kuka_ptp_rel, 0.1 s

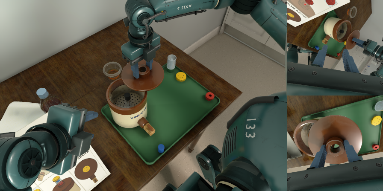R joints 107 7 -97 77 -71 90 -112, 471 24 209, -2 0 -100, 0 -100 0, 46. L joints 124 91 -94 125 121 -76 -110, 359 273 303, 34 -55 -76, 38 -66 65, 40. Torso joints 299. Base. Camera 123 305 707, 44 -36 -82, -65 -76 -2

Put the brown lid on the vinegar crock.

R: GRIP(35.8)
